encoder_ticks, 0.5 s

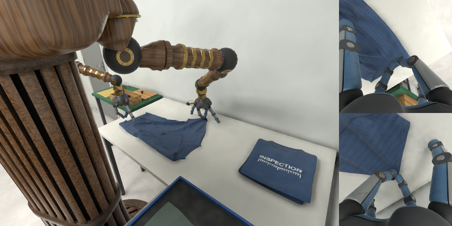R joints 51 82 -121 80 77 -54 64, 741 -426 29, 13 -6 -99, 89 -44 14, 0, tips 0 -8 180, 117 0 176, 1 11 180, -129 0 171. L joints 44 83 -118 118 69 -69 55, 534 153 97, 0 0 -100, -91 43 0, 0, tips 0 9 178, 134 0 168, 0 -8 178, -129 0 170. Torso joints 440. Base. Camera -422 -579 694, 83 31 -47, 31 -95 -8
2629,2977,672,2961,2929,1431,2772,0,0,-8,180,117,0,176,1,11,180,-129,0,171,2547,2994,701,3389,2839,1267,2668,0,0,9,178,134,0,168,0,-8,178,-129,0,170,440,0,0,2048

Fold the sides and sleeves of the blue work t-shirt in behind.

2625,2974,676,2946,2935,1429,2759,23,0,-22,179,146,0,157,0,20,179,-146,0,158,2456,2949,754,3217,2904,1249,2745,22,0,20,179,146,0,158,0,-21,179,-145,0,158,440,0,0,2048
